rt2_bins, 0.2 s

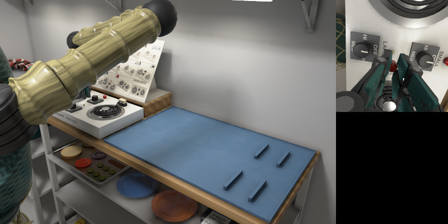R 567 191 982, 0 -1 -100, 99 -12 0, 12. Base. Camera -146 -884 1444, 71 58 -41, 63 -77 0

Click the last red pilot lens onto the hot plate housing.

0 128 135 113 128 128 128 254 128 128 128
